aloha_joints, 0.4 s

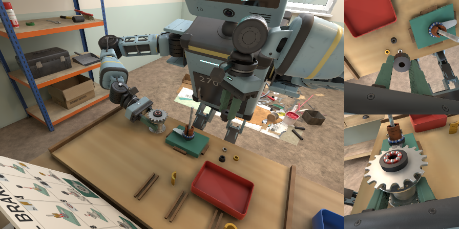R joints 107 65 -100 118 -27 33 -90, 418 -116 46, -2 94 -33, 100 2 0, 40. L joints 145 34 -89 113 -65 96 46, 417 120 205, -1 0 -100, -55 -84 1, 28. Torso joints 359. Base. Camera 874 200 495, -70 -40 -59, -53 84 6
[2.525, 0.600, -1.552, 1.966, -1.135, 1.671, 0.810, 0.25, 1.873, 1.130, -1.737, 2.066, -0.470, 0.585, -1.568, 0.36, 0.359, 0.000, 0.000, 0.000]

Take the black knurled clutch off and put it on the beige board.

[2.390, 0.834, -1.585, 2.116, -1.291, 1.641, 0.523, 0.00, 1.868, 1.127, -1.741, 2.066, -0.473, 0.579, -1.571, 0.27, 0.359, 0.000, 0.000, 0.000]
